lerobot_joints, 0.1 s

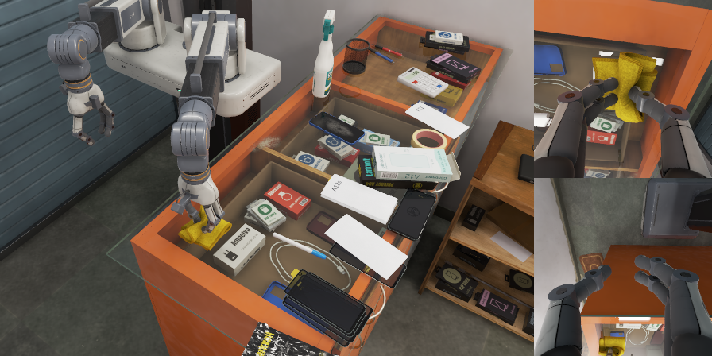R joints -33 103 114 0 -103 -151, 487 115 100, 0 0 -100, -100 -7 0, 30, tips 0 -24 145, 12 23 146, -12 23 146. L joints 34 97 157 0 -96 59, 526 495 45, 0 0 -100, 6 -100 0, 12, tips 0 15 145, 12 -14 147, -12 -14 147. Torso joints 715. Camera 986 972 825, -60 -39 -70, -56 83 1
{"right_j1.pos": -33.0, "right_j2.pos": 103.0, "right_j3.pos": 114.5, "right_j4.pos": 0.2, "right_j5.pos": -103.1, "right_j6.pos": -150.8, "right_grip.pos": 24, "right_thumb_x.pos": 0.0, "right_thumb_y.pos": -24.0, "right_thumb_z.pos": 145.5, "right_index_x.pos": 11.5, "right_index_y.pos": 23.1, "right_index_z.pos": 146.3, "right_middle_x.pos": -11.5, "right_middle_y.pos": 23.1, "right_middle_z.pos": 146.4, "left_j1.pos": 34.3, "left_j2.pos": 96.5, "left_j3.pos": 157.1, "left_j4.pos": 0.0, "left_j5.pos": -96.2, "left_j6.pos": 59.2, "left_grip.pos": 9, "left_thumb_x.pos": 0.0, "left_thumb_y.pos": 15.2, "left_thumb_z.pos": 145.5, "left_index_x.pos": 11.5, "left_index_y.pos": -13.9, "left_index_z.pos": 146.8, "left_middle_x.pos": -11.5, "left_middle_y.pos": -13.9, "left_middle_z.pos": 146.7, "t1.pos": 715.0}

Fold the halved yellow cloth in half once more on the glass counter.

{"right_j1.pos": -33.0, "right_j2.pos": 103.0, "right_j3.pos": 114.5, "right_j4.pos": 0.2, "right_j5.pos": -103.1, "right_j6.pos": -150.8, "right_grip.pos": 24, "right_thumb_x.pos": 0.0, "right_thumb_y.pos": -23.5, "right_thumb_z.pos": 145.4, "right_index_x.pos": 11.5, "right_index_y.pos": 22.6, "right_index_z.pos": 146.2, "right_middle_x.pos": -11.5, "right_middle_y.pos": 22.9, "right_middle_z.pos": 146.3, "left_j1.pos": 34.3, "left_j2.pos": 96.6, "left_j3.pos": 157.1, "left_j4.pos": 0.0, "left_j5.pos": -96.2, "left_j6.pos": 59.2, "left_grip.pos": 12, "left_thumb_x.pos": 0.0, "left_thumb_y.pos": 17.6, "left_thumb_z.pos": 145.5, "left_index_x.pos": 11.5, "left_index_y.pos": -16.3, "left_index_z.pos": 146.9, "left_middle_x.pos": -11.5, "left_middle_y.pos": -15.7, "left_middle_z.pos": 146.7, "t1.pos": 715.0}
